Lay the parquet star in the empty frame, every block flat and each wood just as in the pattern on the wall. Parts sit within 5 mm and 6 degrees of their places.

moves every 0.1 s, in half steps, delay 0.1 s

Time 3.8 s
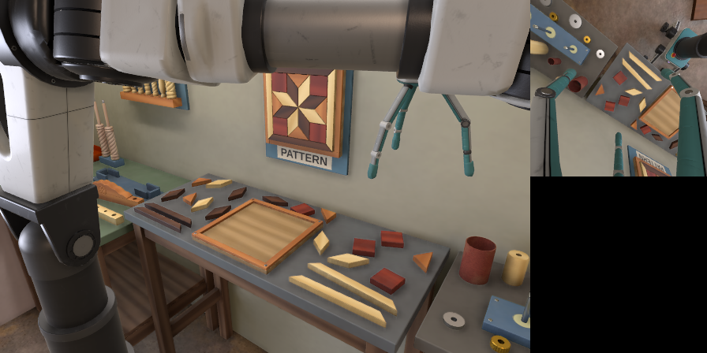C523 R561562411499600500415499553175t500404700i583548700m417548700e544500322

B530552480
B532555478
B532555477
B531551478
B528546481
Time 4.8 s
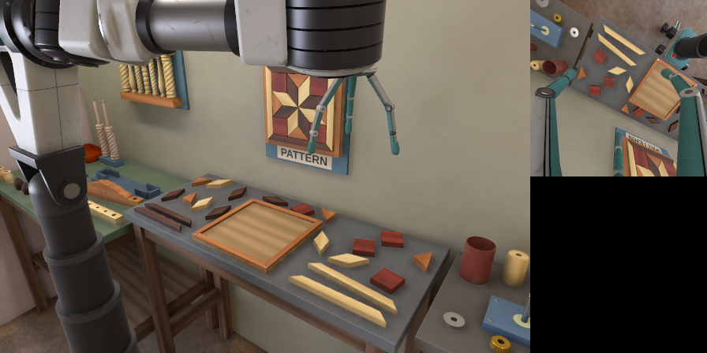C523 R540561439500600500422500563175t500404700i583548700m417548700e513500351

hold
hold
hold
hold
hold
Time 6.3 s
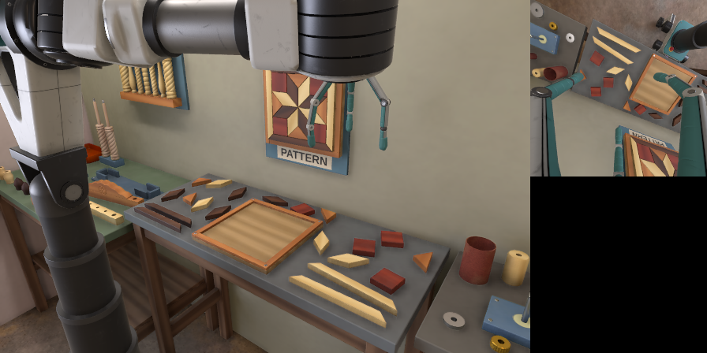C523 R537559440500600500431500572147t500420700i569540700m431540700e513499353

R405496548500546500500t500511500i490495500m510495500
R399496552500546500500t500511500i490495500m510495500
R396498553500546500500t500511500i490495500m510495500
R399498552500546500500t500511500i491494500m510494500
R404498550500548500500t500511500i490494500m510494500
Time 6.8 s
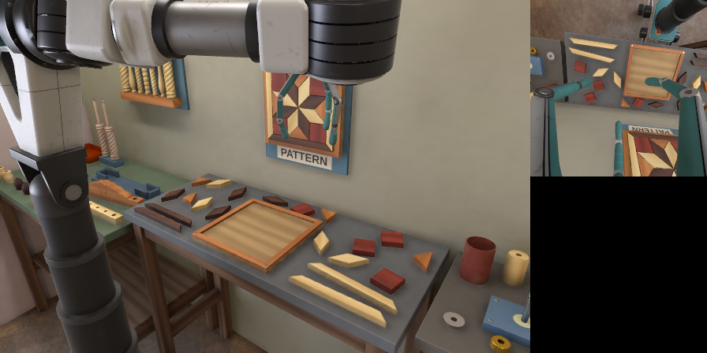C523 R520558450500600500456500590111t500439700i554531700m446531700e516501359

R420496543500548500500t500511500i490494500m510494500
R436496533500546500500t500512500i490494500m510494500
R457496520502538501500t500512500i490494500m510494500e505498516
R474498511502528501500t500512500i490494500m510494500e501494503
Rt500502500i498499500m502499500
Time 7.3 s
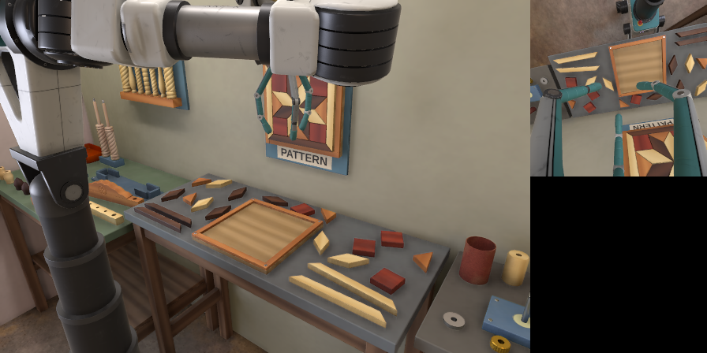C523 R507558457501600500484500599074t500458700i538522700m462522700e520503368

R493498501499508502500t500512498i485492497m515491497
Rt500503500i498499500m502499500
R497498501500502500500t500503500i496498500m503498500
Rt500497501i503501501m497502501
hold
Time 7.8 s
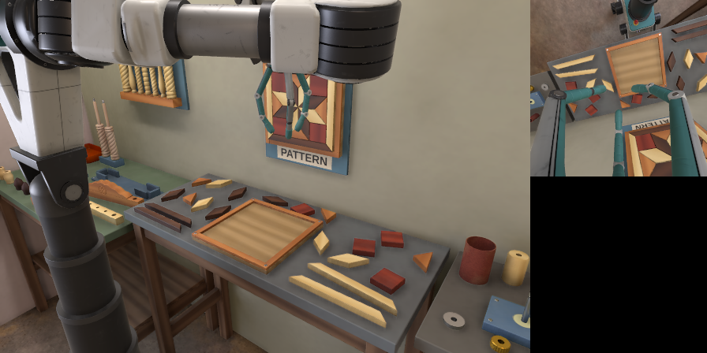C523 R506558457500600500489500599057t500465699i530518699m470518699e520503369

B499501500
B496505501
R496496500 B491509501
B490509501
hold
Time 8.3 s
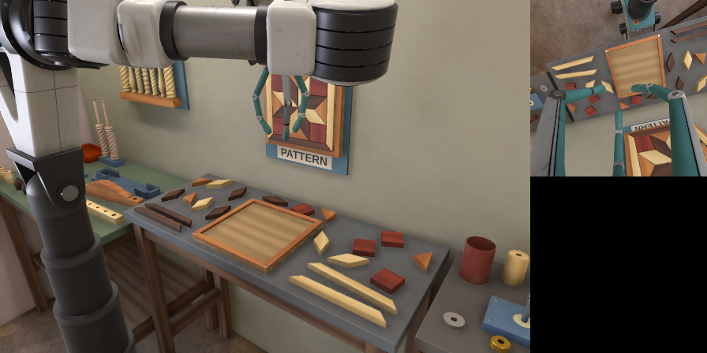C523 R504558457500600500490500599057t500465700i531517699m470518699e517503369

hold
hold
hold
hold
hold
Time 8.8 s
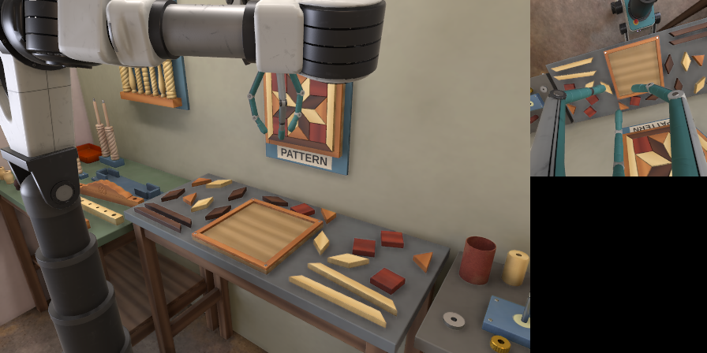C523 R502558457500600500489500599057t500465700i531517699m470518699e515503368

hold
R495508502t500501500i499500500m501499500
R495520502500498500500
R488542505500494500500
R479560514500488500500
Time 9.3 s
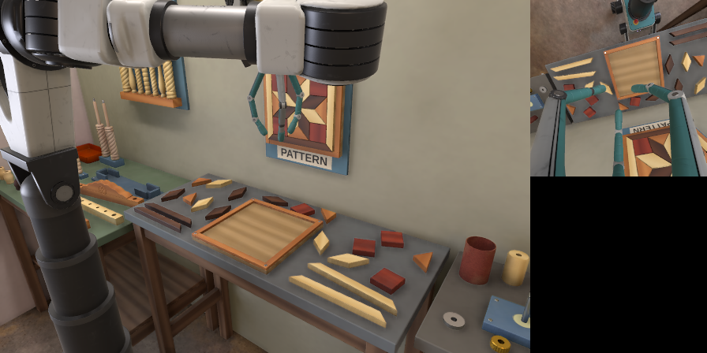C523 R502560457500600500489500599056t500465700i530517699m470517699e516503368

R462578527500482500500
R447590542500478500500
R434596555500476500500
R423600561500476500500
R419600565501476498500
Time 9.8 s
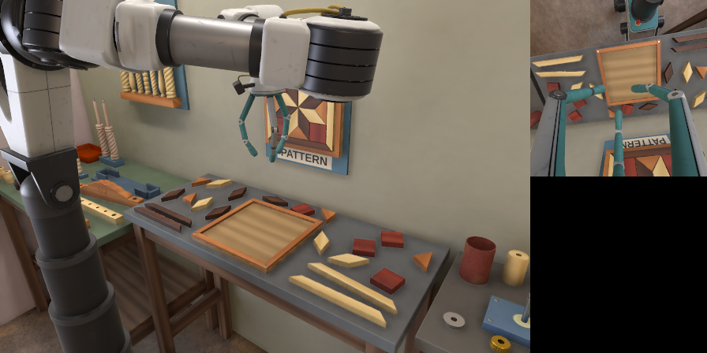C523 R494576464500600500477500597056t500465700i530517699m470517699e516510375

R416600566501476498500
R415600568503476499500e492566582
R415600568502476501500e487564582
R416600566502476501500
R415598568500476500500
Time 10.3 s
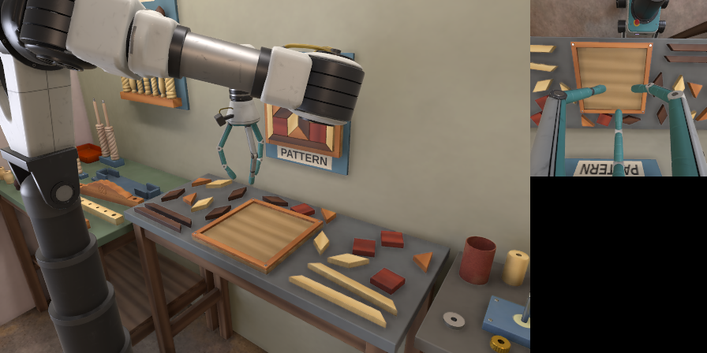C523 R479596477500600500461500592056t500465700i530517699m470517699e516523392

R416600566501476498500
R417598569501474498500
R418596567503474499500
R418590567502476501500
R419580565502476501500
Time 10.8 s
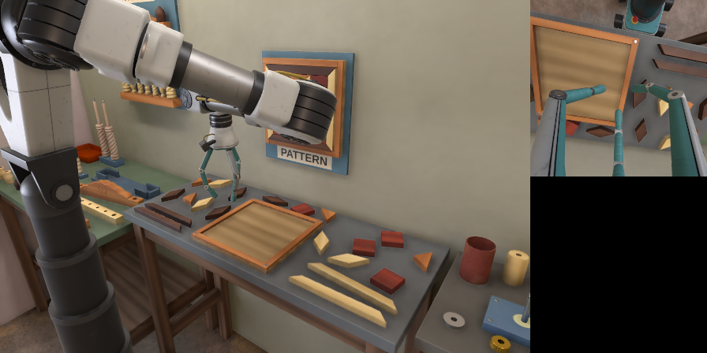C523 R464615490500600499447501585056t500465700i530517699m470517699e510536410

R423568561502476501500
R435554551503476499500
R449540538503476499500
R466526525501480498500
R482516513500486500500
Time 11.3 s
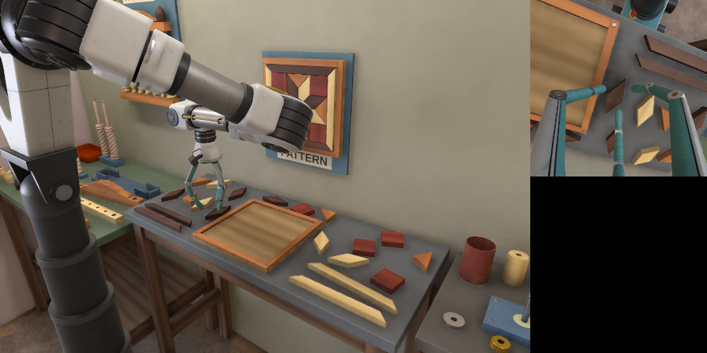C523 R451627501500600500434500575056t500465700i530517699m470517699e502545424

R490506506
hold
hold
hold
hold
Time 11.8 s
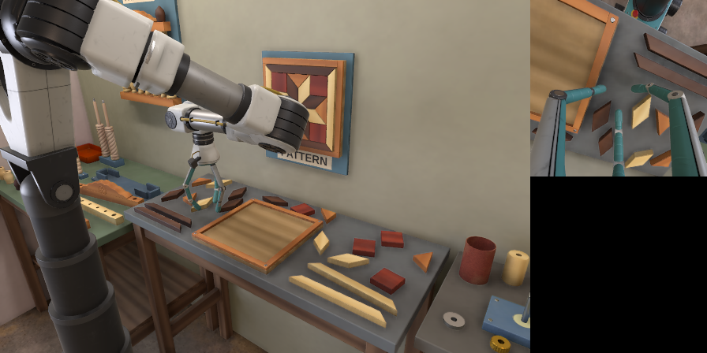C523 R450629502500600500430500572056t500465700i530517699m470517699e500546426

hold
R496496500
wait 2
R514498519500498500500e504488509
R533498539e504482518
R551498557501498498500e503478527
R558498566501498498500
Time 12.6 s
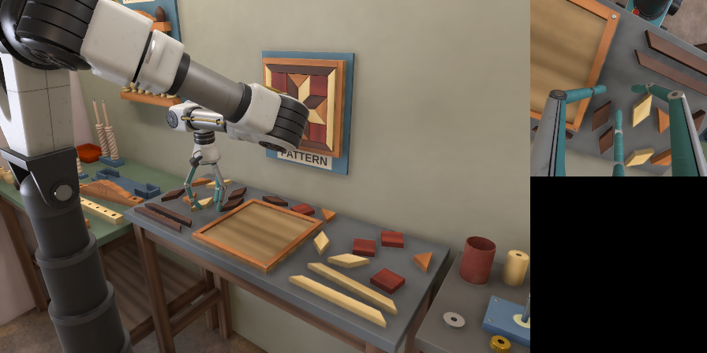C523 R451629504500600500430500571056t500465700i530517699m470517699e500545427

R545498554
R530498537500498500500
hold
R505498507
hold
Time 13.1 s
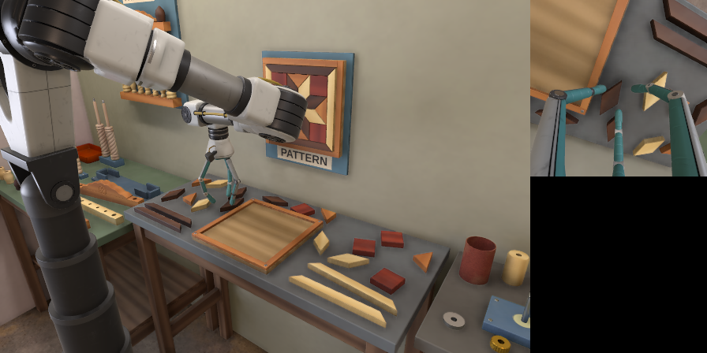C523 R460629513500600500429500571056t500465700i530517699m470517699e500542432

hold
hold
hold
R498506499
R498516499501500498500
R498524499
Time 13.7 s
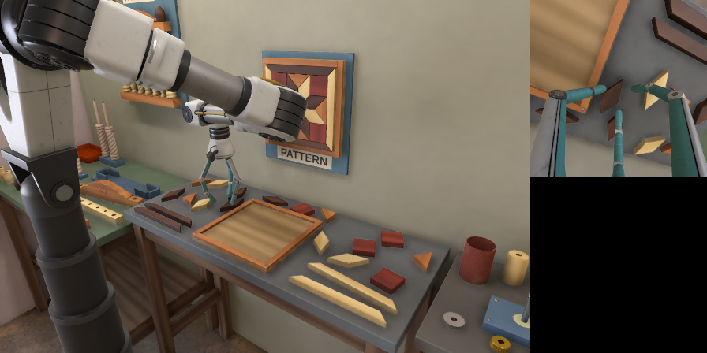C523 R460629513500600500429500571056t500465700i530517699m470517699e500542432

R497526501
R497522501
R497518501
hold
hold
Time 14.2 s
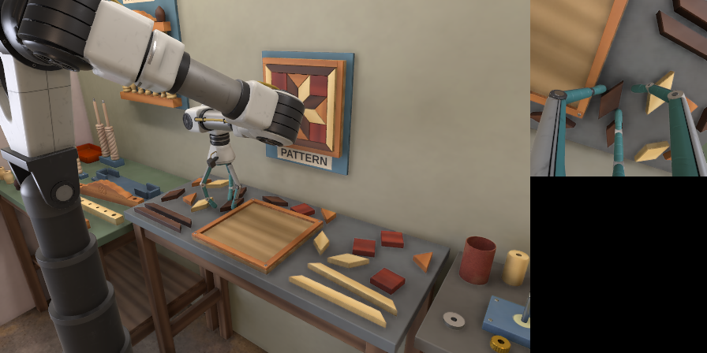C523 R460634514500600500429500570056t500465700i530517699m470517699e499544432

hold
hold
Rt500503500i498499500m502499500
Rt500506500i493496500m504498500
Ri491495500m504498500
Rt500506500i496498500m504498500
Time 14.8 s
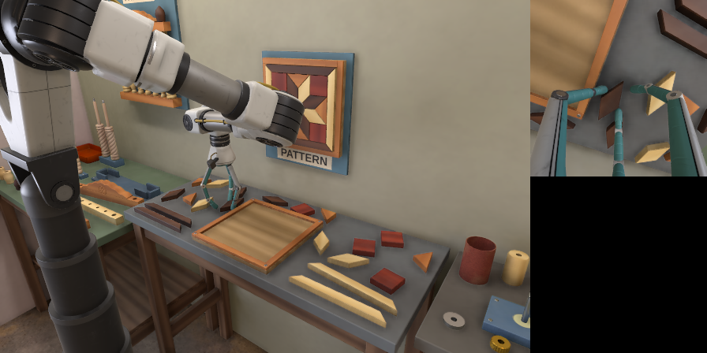C523 R460634514501600500429500570048t500470700i526515699m473516699e499545432

Rt500505500i497498500m504498500
Rm504497500
Rt500503499i496497499m504497499
Rt500507497i492495497m509494497
Rt500507498
R496492498t500507499i494497499m509492498
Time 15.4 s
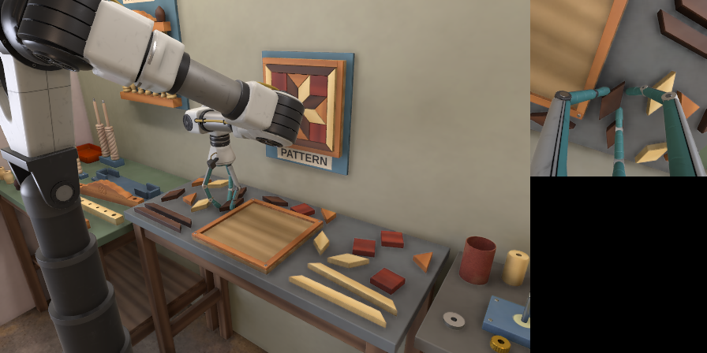C523 R460634514501600500429500571037t500474699i518510698m476515699e499545432

R496484498t500507499m507491498
R499468493500496500500m506490498
R503454481500490500500
R511444458500482500500t500506498i501500500m504491498
R521442432500476500500
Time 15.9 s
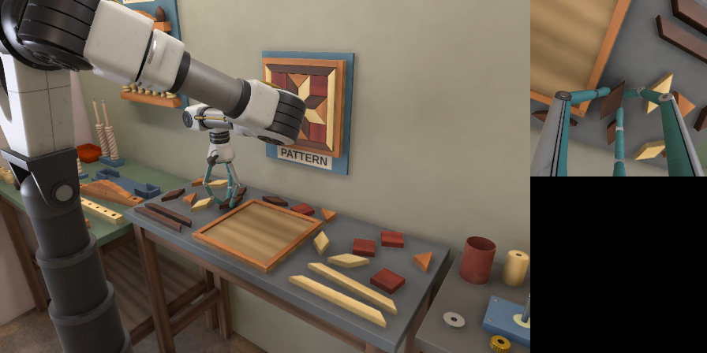C523 R461631512500600500428500569032t500475699i513508697m478515699e500543431

R530454403500472500500t500505499m504492499
R538466381500470500500t500507499i499499500m506491498
R540482369500470500500m507491498
R544490362498470499500i498499499m508491497e542460368
R543496359498470499500
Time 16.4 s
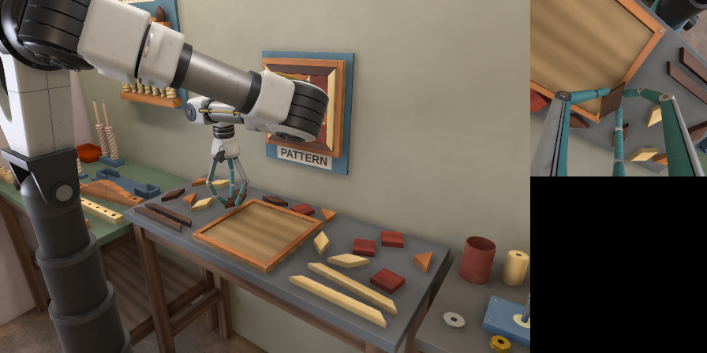C523 R467623495500600501417500556033t500475699i514508698m476515700e509537414

R543498359497470501500i499500500m507492498
R540502365497470501500t500506499i501500501m506492498
R538506373499470502500
R532510392498470499500i500499500
R525512416498470499500t500505499i501500500m505493498
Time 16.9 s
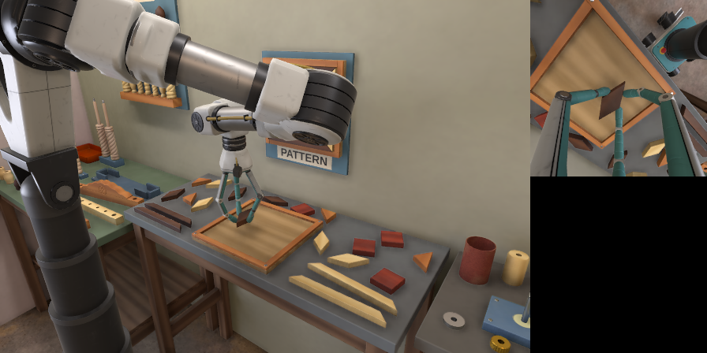C523 R475623468500600501407500538034t500474700i514508698m476515699e514529388

R514512446498476499500i502501500m504494499
R507508470500482500500t500504499m503495499
Ri502501500
R499502493500494500500t500505499i499500500m506493498
R498500499t500507498i497498499m508491497
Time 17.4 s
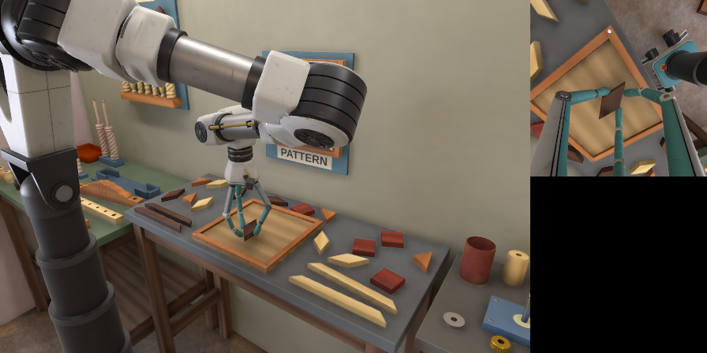C523 R479625457500600500403500523035t500474700i516509698m476515700e513526377

R497498501i496498499
Rm508491497
hold
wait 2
R498504499
R499512497
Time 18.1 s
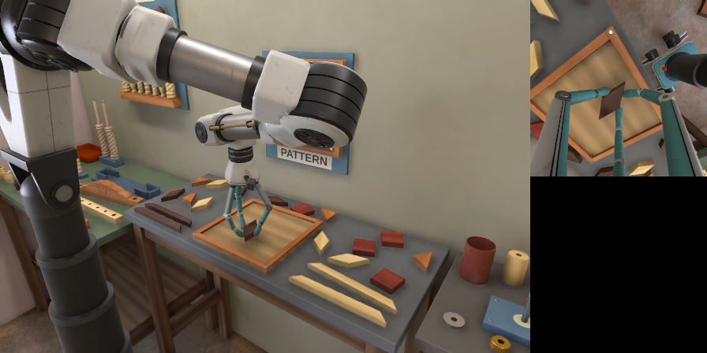C523 R479626457500600500402500522033t500474699i513508697m476515699e513526377

R499518497
R501522498
R501520503
R501516503
R500512504
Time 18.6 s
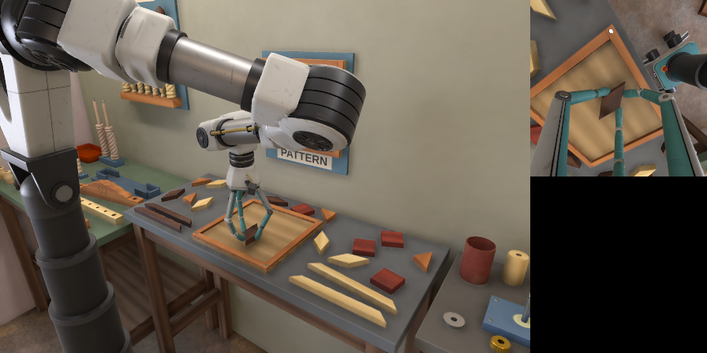C523 R479629457500600500402500522033t500474699i513508697m476515699e513527377

R501508503500498500500
hold
hold
hold
Ri500500499m507490498
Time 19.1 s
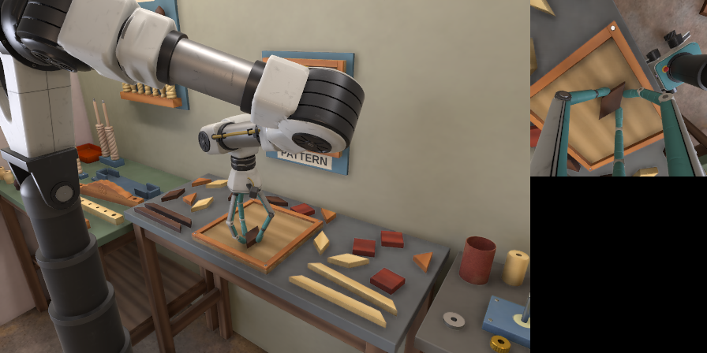C523 R480631457500600500402500521033t500474699i513508697m476515699e513528378

hold
hold
R496500500t500504500i500500501m504495499
Rt500499500m501500500
Ri501500501m500501500
R498500499t500498500i502501500m499501500
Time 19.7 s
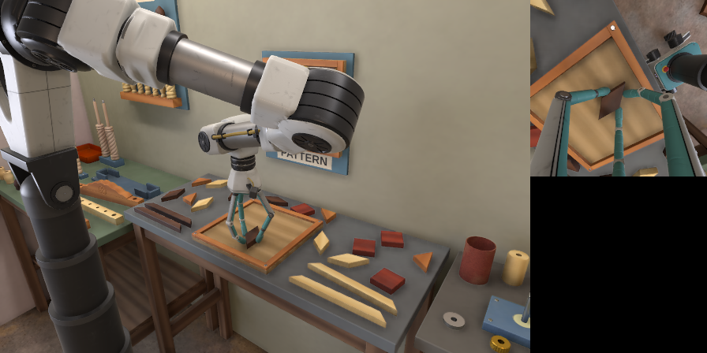C523 R480631457500600500402500521034t500474700i513509697m476515700e513528378

Rt500498500m498501500
R498498499t500497500i503502500m497501500
R497492501t500492500i512507501m493503500
R496486503t500494500i513507502m494502500
R492472507501504498500i511506502m497501500
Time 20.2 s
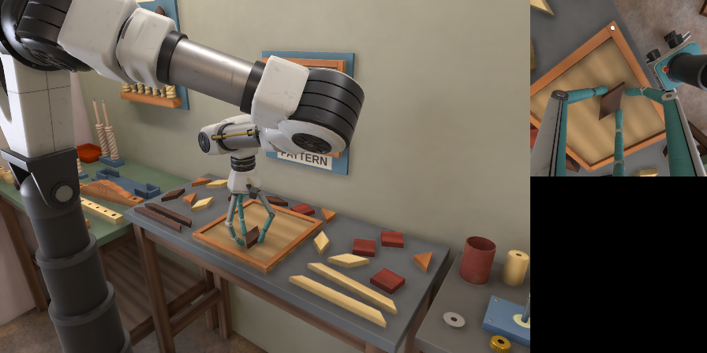C523 R480631457500600500402500521049t500467700i522513698m471518700e513528378

R485460515500508500500i506503501
R469456536500512500500e507494533
R454460559500516500500
R433472584500518500500
R419482602498520499500
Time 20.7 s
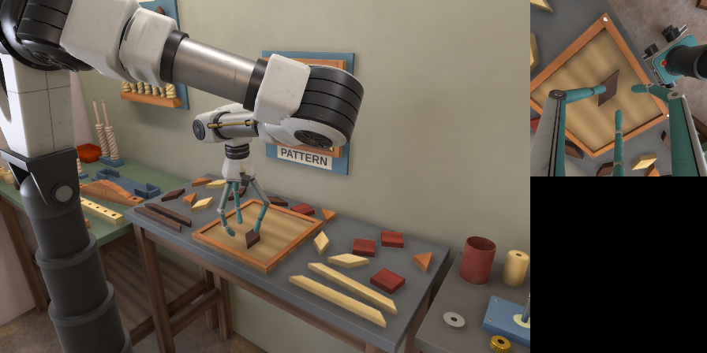C523 R476625463500600501404500527058t500465700i530518700m469518700e514528382

R411490613500520500500
R406494617500520500500
R404496621500520500500
R402498620500520500500
R402500620500520500500e448534636
